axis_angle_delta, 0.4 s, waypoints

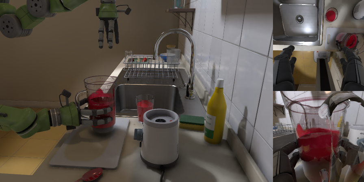R 633 -74 102, 86 52 0, 52 -86 0, 89, tips 18 -52 147, 18 53 147, -18 52 147, -18 -50 147. L 626 112 314, 0 0 -100, 0 -100 0, 126, tips 18 74 147, 18 -74 147, -18 -74 147, -18 74 147. Camera 816 -786 419, -8 94 -33, 100 9 0

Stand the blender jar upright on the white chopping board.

right position: 0.0 0.0 -1.7; rotation: -0.80 0.56 0.23 0.2; gripper: 7.4; thumb: 0.0 2.7 -0.3; index: 0.0 -4.2 -0.7; middle: 0.0 -4.1 -0.7; ring: 0.0 3.9 -0.7
left position: 0.0 0.0 0.0
